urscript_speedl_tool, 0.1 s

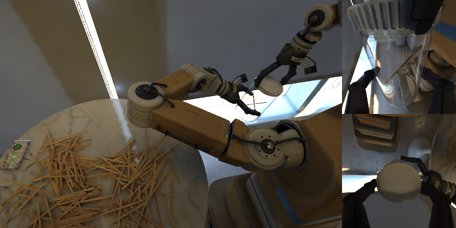R 333 515 514, -25 97 -4, -93 -25 -26, 91, tips 0 -55 146, 0 53 147. L 306 613 510, 86 51 -2, -1 -4 -100, 85, tips 0 51 146, 0 -50 147. Camera 728, -1 80 60, 100 1 0

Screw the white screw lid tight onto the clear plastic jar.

speedl(in_tool([0.000, 0.000, 0.000, 0.00, 0.00, 0.00]), a=5) # right
rq_move(102) # right
set_thumb([0.000, 0.000, 0.000]) # right
set_index([0.000, 0.000, 0.000]) # right
speedl(in_tool([0.000, 0.000, 0.000, 0.00, 0.00, 0.00]), a=5) # left
rq_move(113) # left
set_thumb([0.000, 0.000, 0.000]) # left
set_index([0.000, 0.000, 0.000]) # left
